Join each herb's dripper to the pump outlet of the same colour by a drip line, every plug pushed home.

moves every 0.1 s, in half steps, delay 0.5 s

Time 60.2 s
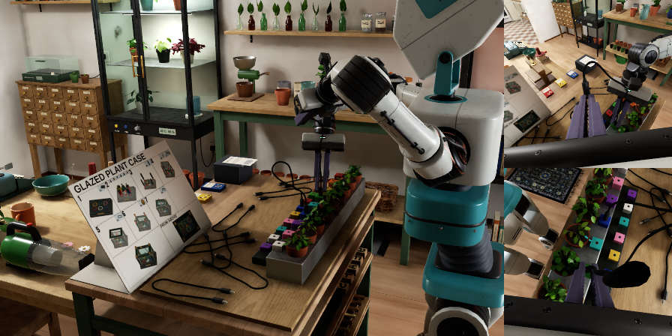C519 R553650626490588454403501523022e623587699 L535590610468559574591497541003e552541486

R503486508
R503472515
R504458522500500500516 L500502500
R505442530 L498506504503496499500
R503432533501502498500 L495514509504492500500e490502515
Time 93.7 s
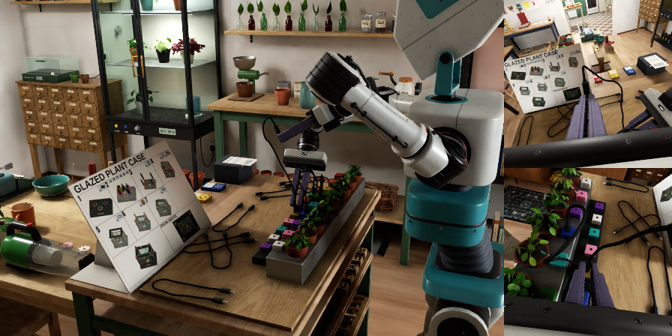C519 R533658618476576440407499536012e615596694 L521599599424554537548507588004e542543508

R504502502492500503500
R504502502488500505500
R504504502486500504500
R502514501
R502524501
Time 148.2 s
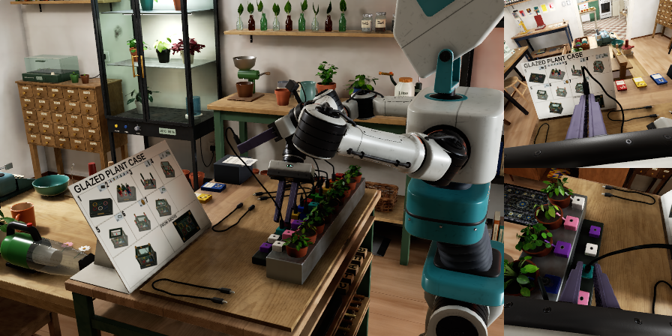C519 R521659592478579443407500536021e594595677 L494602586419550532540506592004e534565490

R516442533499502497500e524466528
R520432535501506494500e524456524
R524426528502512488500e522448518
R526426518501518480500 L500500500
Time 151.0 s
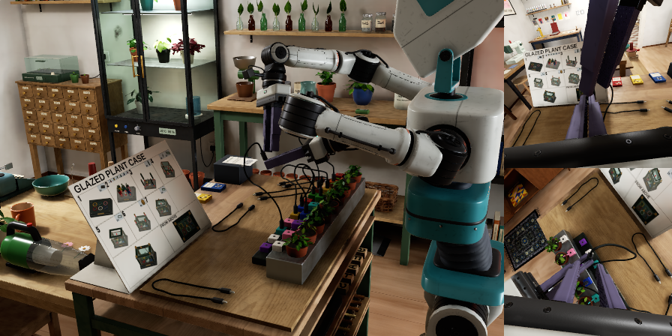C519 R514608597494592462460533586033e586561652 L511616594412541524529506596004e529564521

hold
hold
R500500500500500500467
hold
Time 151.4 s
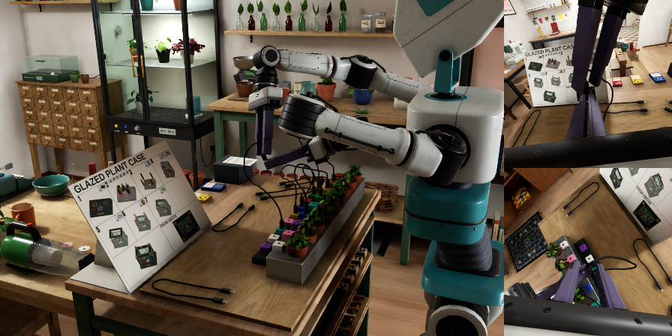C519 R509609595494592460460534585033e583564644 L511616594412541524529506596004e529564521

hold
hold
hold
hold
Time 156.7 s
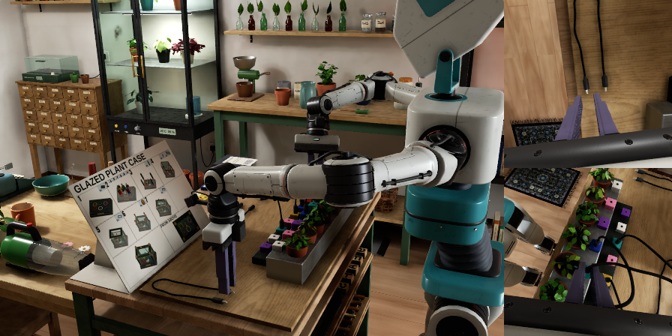C519 R546647610489589455403500523012e609584691 L486663513500600500536500593024e544581468

R500514500 L500508500
R500522500 L500516500
R498522499 L498528499
R500524500 L498534499
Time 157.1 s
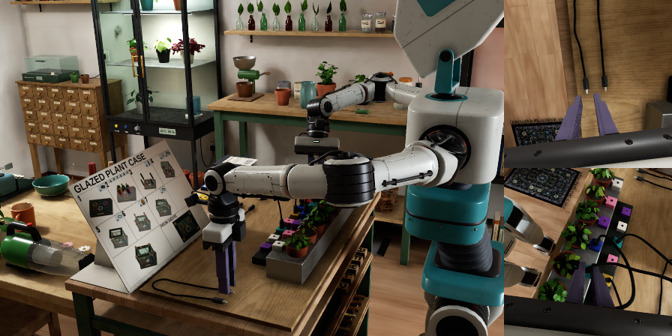C519 R546648610489588454403500523012e609584691 L486663513500600500536500593024e544581468

R501528498 L498534499501502498500
R501530498 L498530499
L497522501
L497512501
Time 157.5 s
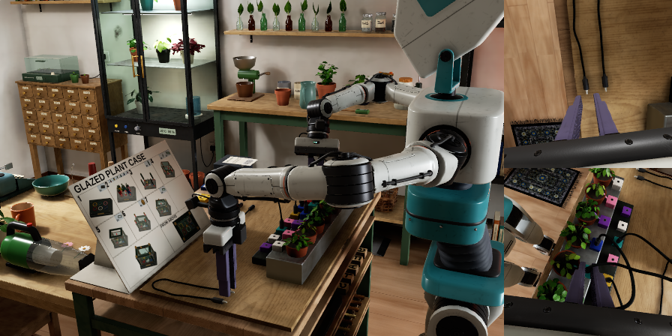C519 R546649610489588454403500523012e609585691 L486666512500600500536500593024e544582468

R500514500
R500508500e498496499 L498502499
R500506500e500494500
Re498498499
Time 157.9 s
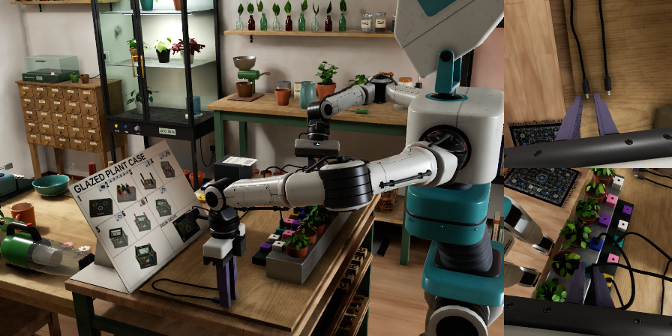C519 R546650610489588454403499523012e609585691 L486672512501600500537500593024e543584469

hold
hold
hold
hold
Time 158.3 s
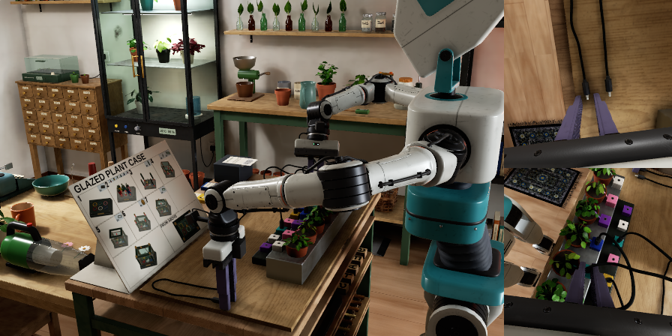C519 R546650610489588454403500523012e609585691 L486673512501600500537500593024e543583469

R500502500
R500498500500500500510 L500500500500500500476
R500498500500500500505
hold
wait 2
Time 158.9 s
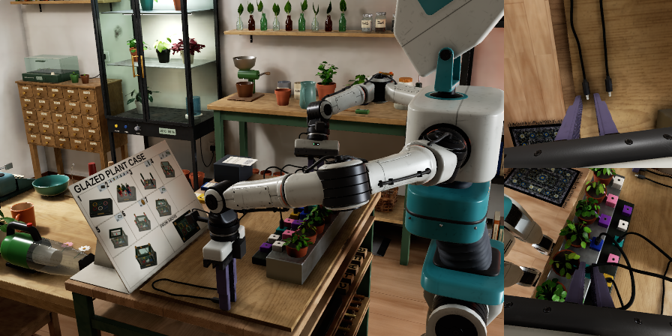C519 R546650610489588454403500523012e609585691 L486673512501600500537500593024e543583469

hold
hold
R501494503 L500498500
R502488505 L500494500
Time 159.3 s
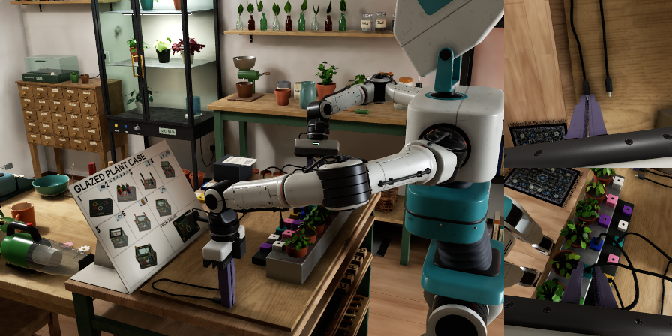C519 R546650610489588454403500523017e609585691 L486673512501600500537500593004e543583469

R502476513 L500484500
R505462521 L502474501
R507446529 L503464504502500501500
R510434537500500500540e526470511 L504454505504502502500
R509426548500500500540e530464511 L506442506504506502500
R509426559501502498540 L507430508506508501500
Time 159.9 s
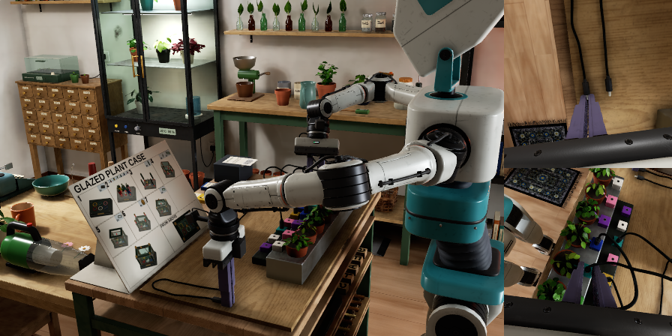C519 R546648611489588454403500523017e611584692 L486672512501600500537500593004e543583469

R510432571501504498540 L507418513508508502500
R510438580500504500540 L509410514510510503500
R510444589500506500540 L511400517512514504500
R510448596500506500540 L512394520515516506500e515482490
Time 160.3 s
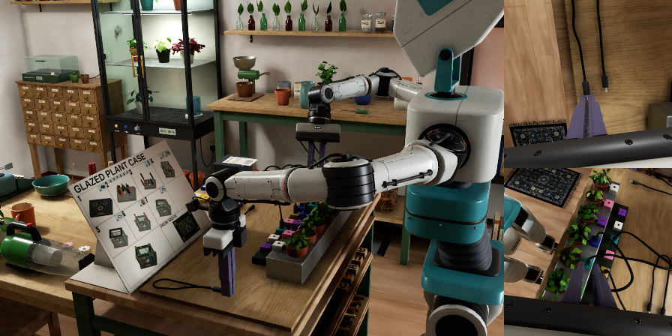C519 R548635619489588454403500523017e617577695 L487663513499600502538498593004e546582466

R509452598500508500540 L513390523517516507500e513476493
R509452598501508498540 L515388524517518507500
R510452596501508498540e523484503 L514386525516518508500
R510452593500508500525e520480501 L515388528518518509500
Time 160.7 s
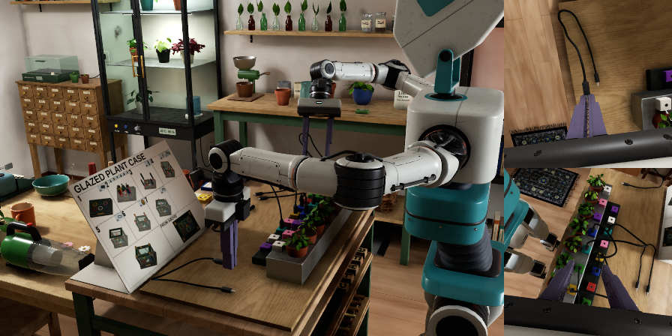C519 R550620635488588455403500526057e626575698 L488644516497600509545493589004e550579462

R507460581502506501500 L517390532519518510500
R505470564503504499500 L520394535517520511500
R503478542 L523400542517520511500
R502488526500502500500 L526404550519518512500
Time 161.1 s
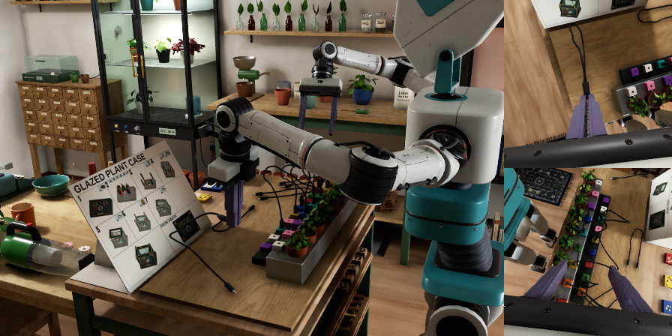C519 R553609657485588455405500531097e633572700 L492619521494597522557485581004e552575461

R501496512 L529408556518516514500
L533412562518516514500
L536418569518518514500e500470513
L538422574518518517500e501468514
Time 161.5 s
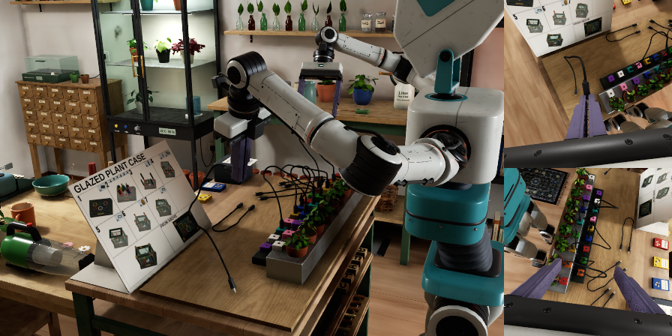C519 R554600673484588456406500535120e634570700 L496594528490593536569481569004e552570463

L541428581518516517500e499472515
L545434587517516516500e497474519
R500500500 L546438592516516517500
L546444592517514518500
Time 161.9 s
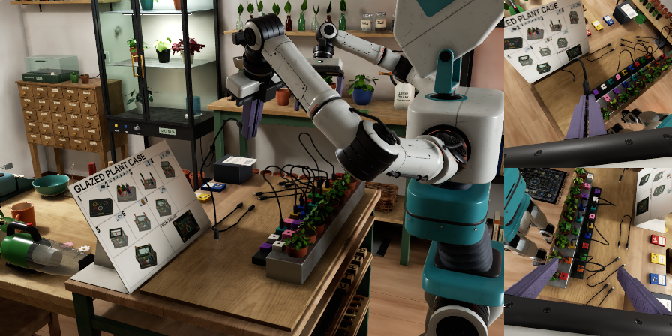C519 R554599676483588456407500536120e634570700 L503574541486586550580480557004e552563466

L550450594518514517500
L550456594517514516500
L549464596515512515500e498468530
L551472597511508513500
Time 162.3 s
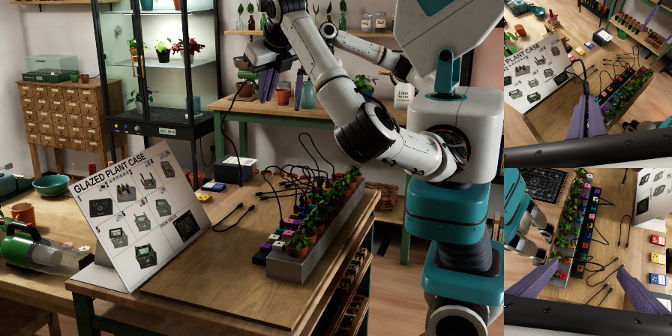C519 R554599676483588456407500536120e634570700 L512558560483577562589485544004e551557471

L552478598510508512500
L551486600511506510500
L551494597508506506500
L549498591506504506500e502462556
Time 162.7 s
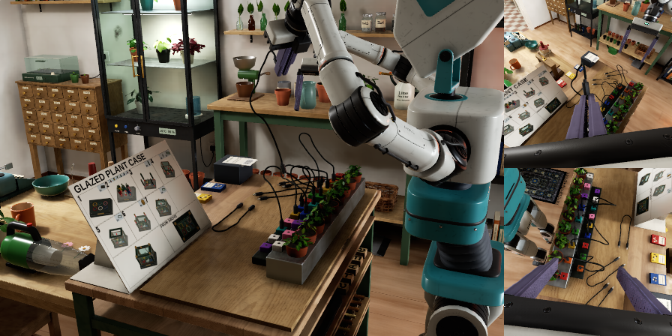C519 R554599676483588456407500536120e634570700 L523548581481566572594492533004e550550477

L546500585504502505500e508462554
L541502576e508466554
L533502565e508474549
L527502555e509478543
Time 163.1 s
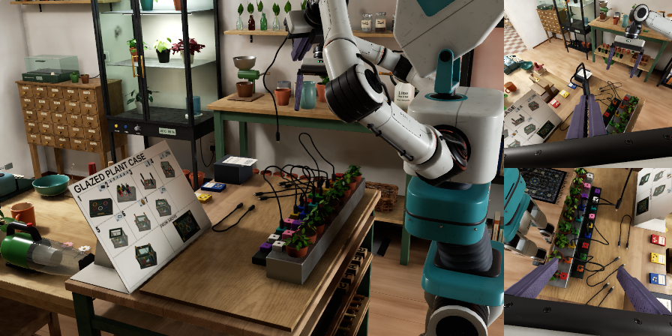C519 R554599676483588456407500536120e634570700 L535544603479560578596498528004e548542489

L522500543
L519500533
L513500523
L507500513
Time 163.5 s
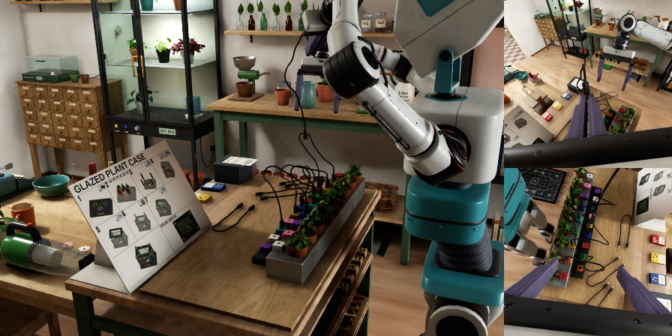C519 R554599676483588456407500536120e634570700 L545544621479558579597500526004e550535501

L503500506
hold
hold
hold
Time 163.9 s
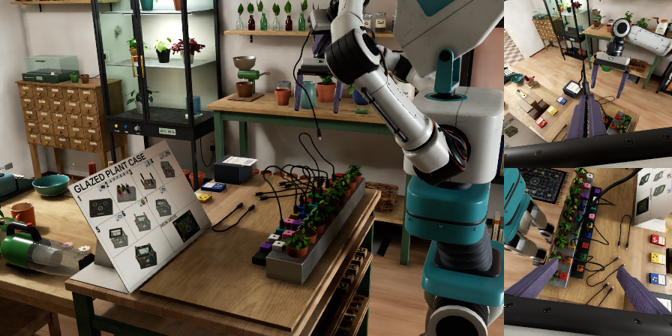C519 R554599676483588456407500536120e634570700 L550544630479558579597500526004e552531508

hold
hold
hold
hold
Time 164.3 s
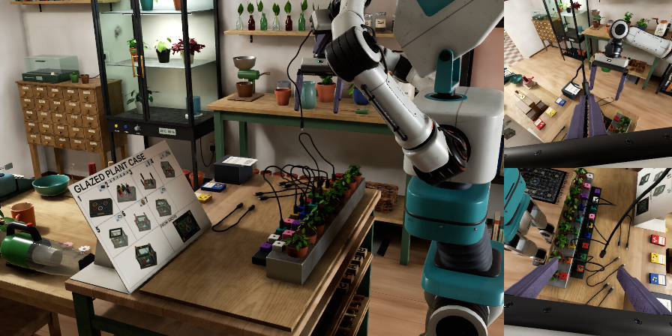C519 R554599676483588456407500536120e634570700 L551544632479557579597499526004e552531509

hold
hold
hold
hold
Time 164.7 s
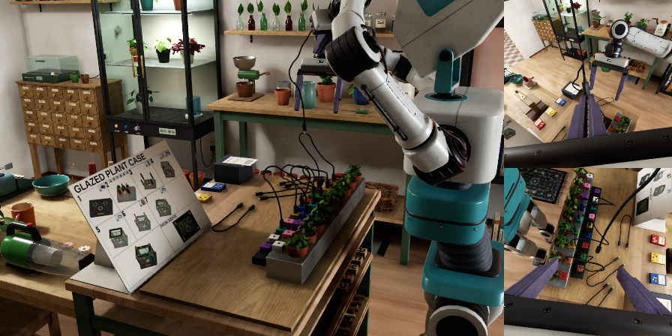C519 R554599676483588456407500536120e634570700 L550544632479557579597499526004e552531509

hold
hold
hold
hold
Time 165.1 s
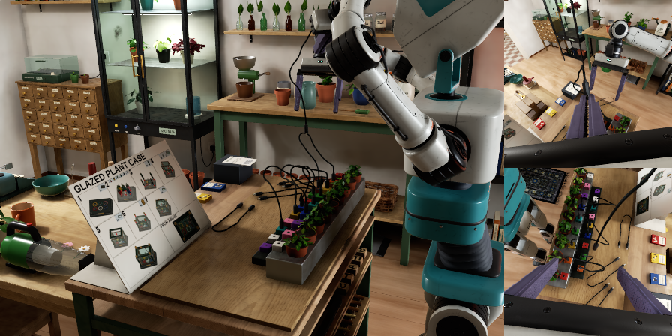C519 R554599676483588456407500536120e634570700 L550544632479557579597499526004e552531509

hold
hold
hold
hold
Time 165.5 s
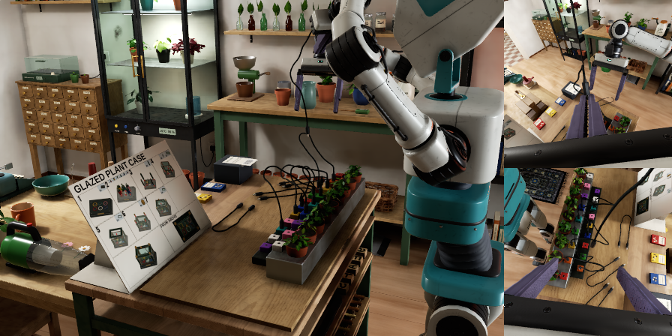C519 R554599676483588456407500536120e634570700 L550544632479557579597499526004e552531509

hold
hold
hold
hold
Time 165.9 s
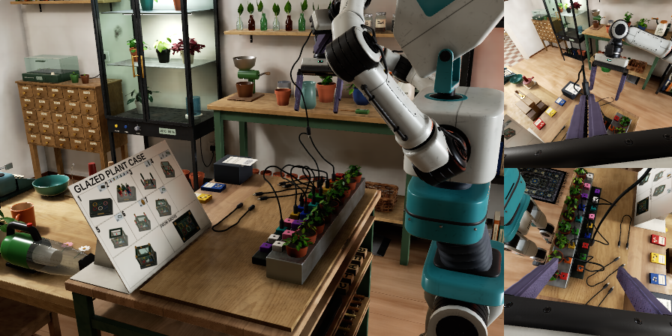C519 R554599676483588456407500536120e634570700 L550544632479557579597499526004e552531509

hold
hold
hold
hold
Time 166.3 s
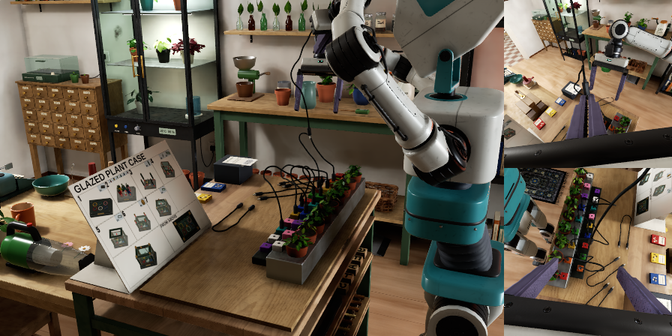C519 R554599676483588456407500536120e634570700 L550544632479557579597499526004e552531509

hold
hold
hold
hold
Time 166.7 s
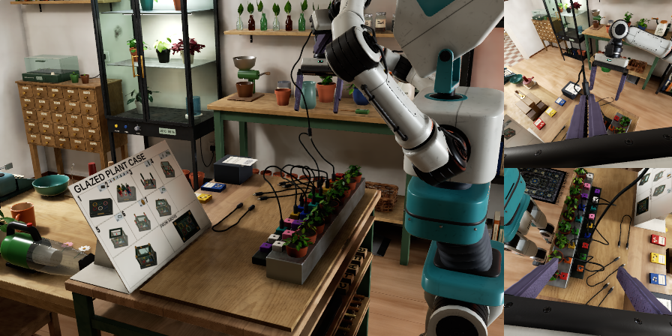C519 R554599676483588456407500536120e634570700 L550544632479557579597499526004e552531509

hold
hold
hold
hold
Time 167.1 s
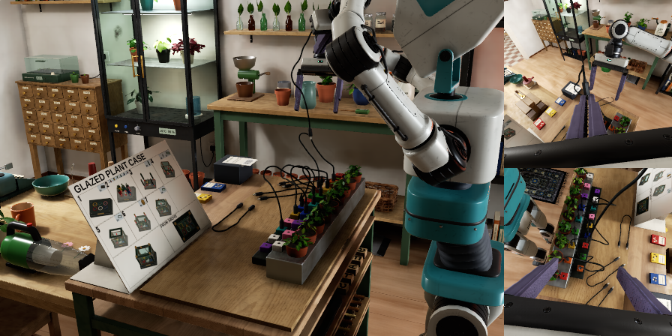C519 R554599676483588456407500536120e634570700 L550544632479557579597499526004e552531509

hold
hold
hold
hold
R498512490496500498460
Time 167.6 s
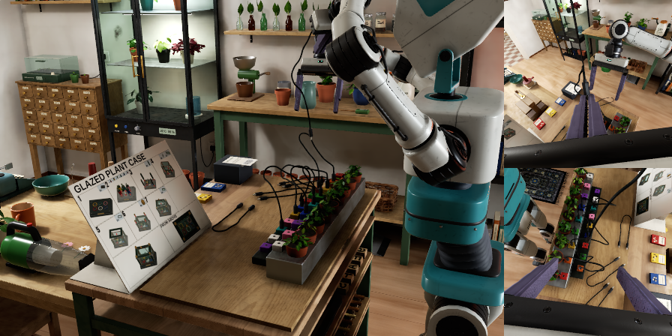C519 R554599676483588456407500536120e634570700 L550544632479557579597499526004e552531509

R497524480491500495460
R492536464486500493460
R488544451482500491500
R482538443488502493500
R481524442493500496460e488506496
R482512448498500499460
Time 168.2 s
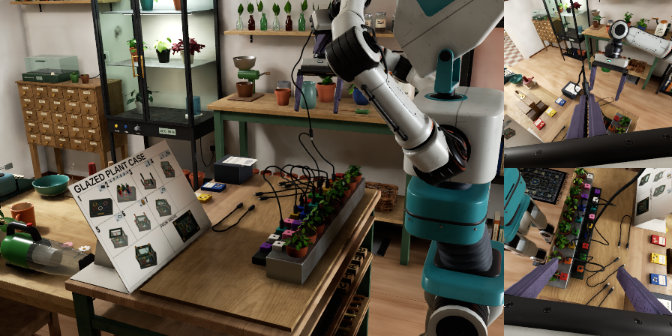C519 R554601674484588454407502536120e634571700 L551544631479557579597499526004e552531509

R484508458500500500460
R489504469499500502460
R493502483499500502473
L500500500
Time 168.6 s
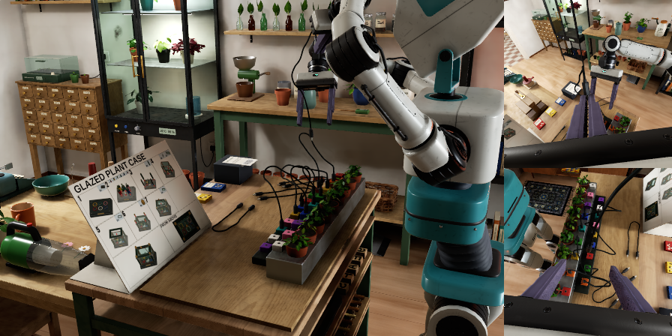C519 R551609663489583446407510536080e630575700 L550544632479558579597499526004e552531509

hold
R500500500500500500466
hold
hold
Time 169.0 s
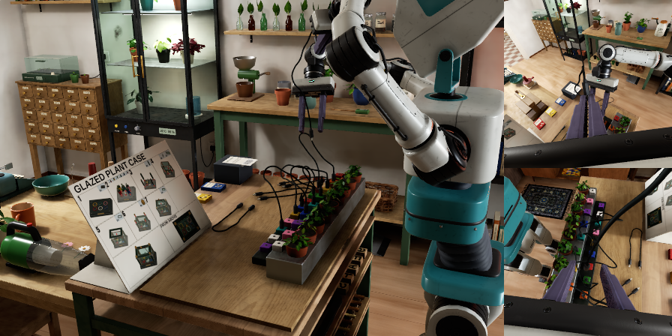C519 R548611655488583445407511535040e628575699 L550544632479557579597499526004e552531509

hold
hold
hold
R496510498 L498508499502498501500
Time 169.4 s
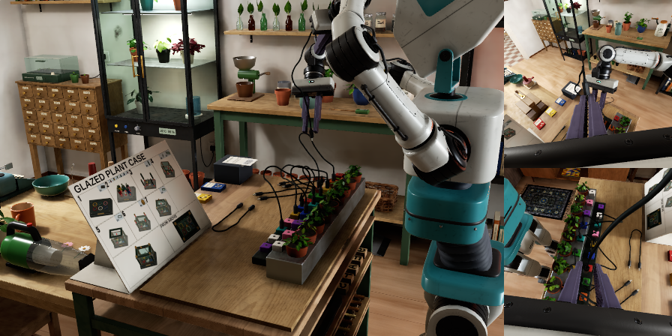C519 R548611654488583445407510535012e628575699 L550544632479557579597499526004e552531508

R493522496 L495518497502496501500
R486542493501500503500 L488532496503492499500
R481558490499500506500 L484546496505488498500
R481572490498500508500e506524506 L479562493507482499500
R482580491500502509500e506524506 L475576491508480497500
R489582492503502508500 L473584490508478497500
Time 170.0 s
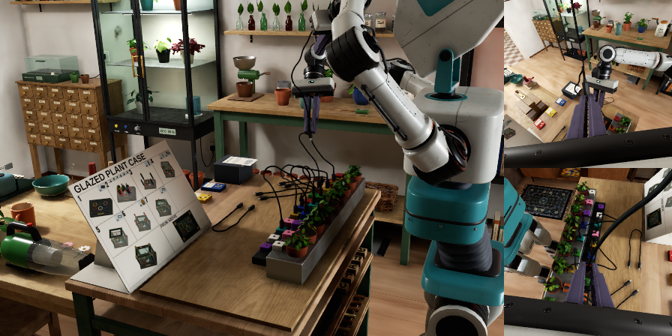C519 R547613654489583445407511535011e627576699 L550546631478557579596500527004e552531507

R494582494501500507500 L470588489510476498500
R498580495501500507500 L469588490510476498500
R501576494501500507500 L471588491511476497500e492502519
R507562488 L472586490511476497500e481510528
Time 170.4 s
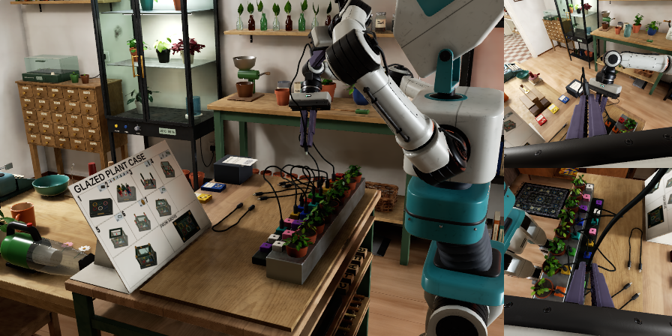C519 R543626652485582445407507535011e627582700 L546557630470554579593497537004e552532503

R510548481 L472578490512478499500e469520533
R510530473 L477566492512482499500e468524535
R511516470 L483552493509486500500e473522529
R509508478 L488534496504490500500
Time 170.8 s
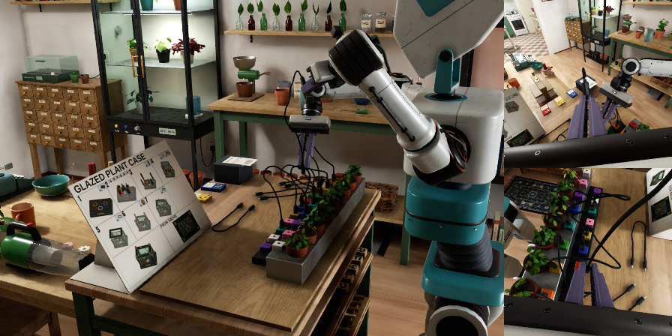C519 R542645650480582446406501535011e630590701 L539577628457548576585493553004e552532505

R507504488 L494520499503494499500
hold
R501500498 L498502499
hold
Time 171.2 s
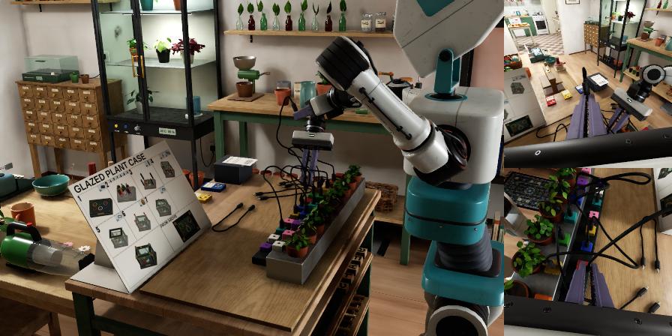C519 R544654645479581446407500535011e630592701 L534594626446543573576487564004e545537512

hold
hold
hold
hold
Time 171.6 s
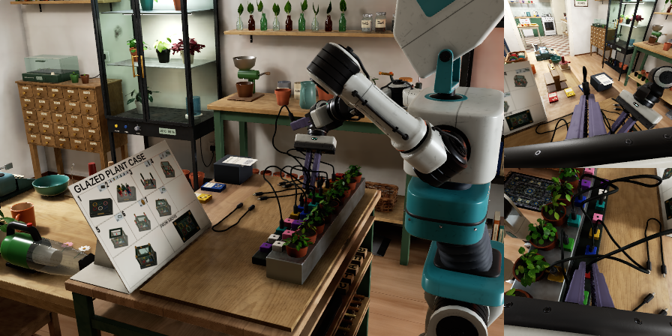C519 R545655643479581446406500535011e631593702 L533597626444541572574485566004e544539514

R500504500
R499510497
R499514497
R500514500
R500516500
R500520500
R500520500
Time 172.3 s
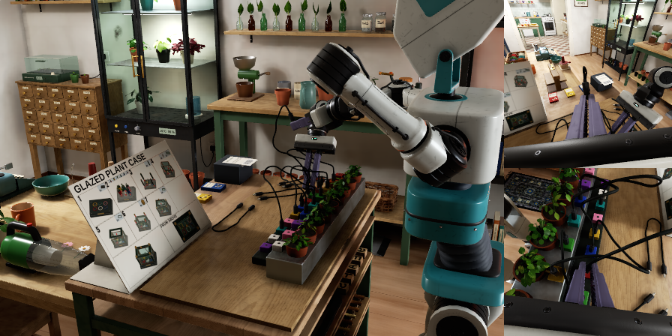C519 R545655643479581446406500535011e631593701 L533597626444541572574485566004e544539514

R500522500
R500524500
R500522500
hold
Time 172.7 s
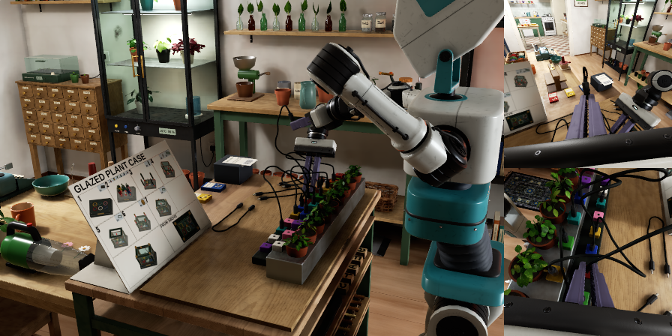C519 R545658642479581445406500535011e630594701 L533597626444541572574485566004e544539514

hold
R502516501
R502508501
Re500494500
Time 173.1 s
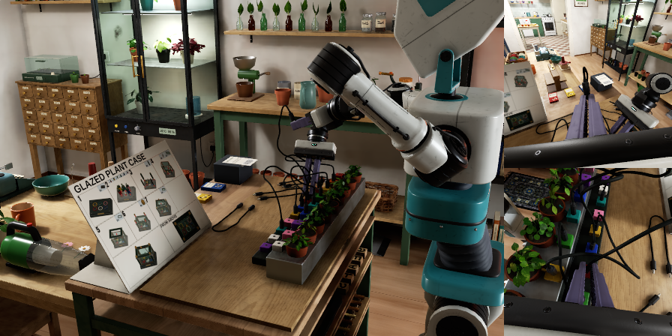C519 R545660642479581445406500535011e630595701 L533597625444541572574485566004e544539514

hold
hold
hold
R502502501
R502500501501500498510
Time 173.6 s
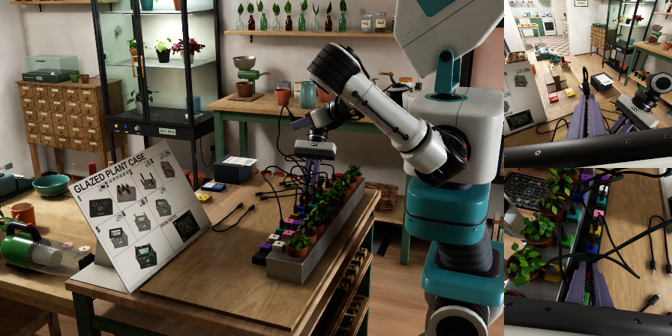C519 R545660642479581445406500535011e630595701 L533597626444541572574485566004e544539514

R502498501500500500509 L500500500
hold
hold
hold
hold
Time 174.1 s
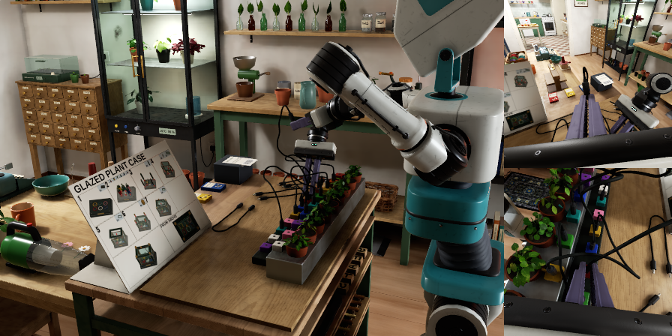C519 R545660642479581445406500535011e630595701 L533597626444541572574485566004e544539514

hold
R500494504
R502486510
R507474517
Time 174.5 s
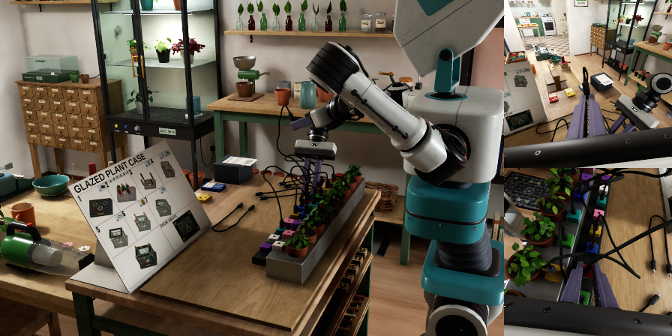C519 R545659643479581445407500535020e631594701 L533597626444541572574485566004e544538514

R511460526501500498512
R513444532
R512430533500502496500e515468506 Le501500498
R510420532501504489500e500462500 L500506504502498501500
R506414523503506481500e483456493 L499514511503496499500
